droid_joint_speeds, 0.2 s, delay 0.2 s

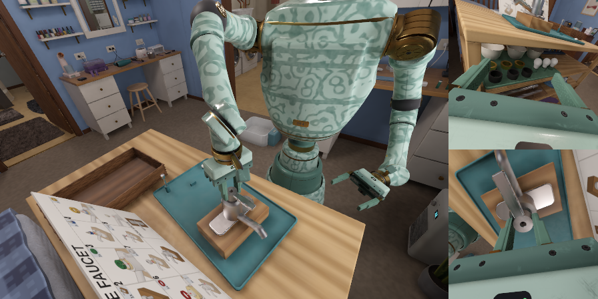R joints 116 2 -146 69 156 -61 173, 564 -92 153, 1 1 -100, 89 -46 0, 31. L joints -32 18 1 92 -58 59 -148, 270 210 -26, 74 -67 -7, -67 -74 6, 110. Torso joints 352. Base. Camera 866 89 567, -67 -42 -61, -47 88 -8

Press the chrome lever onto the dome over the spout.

[-0.02, -0.03, 0.01, -0.06, 0.02, -0.03, 0.01, 0.79, 0.00, 0.00, 0.00, 0.00, 0.00, 0.00, 0.00, 0.00, 0.000, 0.000, 0.000, 0.00]
